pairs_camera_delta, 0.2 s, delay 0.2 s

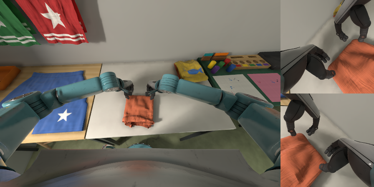R 62 7 594, -10 64 76, -20 -77 61, 40, tips 15 19 124, 21 74 125, 4 74 126. L -67 4 599, 9 65 76, -28 75 -61, 41, tips 15 -19 124, 21 -74 126, 4 -75 125. Base. Head 0 57. Camera 1346, 0 -54 -84

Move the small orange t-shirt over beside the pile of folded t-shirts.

R: position x=-3 y=+18 z=+26 grip=+1 thumb thumb_x=+0 thumb_y=+0 thumb_z=+0 index index_x=+0 index_y=+0 index_z=+0 middle middle_x=+0 middle_y=+0 middle_z=+0 | L: position x=-1 y=+15 z=+26 grip=-1 thumb thumb_x=+0 thumb_y=+0 thumb_z=+0 index index_x=+0 index_y=+0 index_z=+0 middle middle_x=+0 middle_y=+0 middle_z=+0 | base forward=+0 left=+0 turn_left=+0.0 | head pan=-0.2 tilt=+0.0
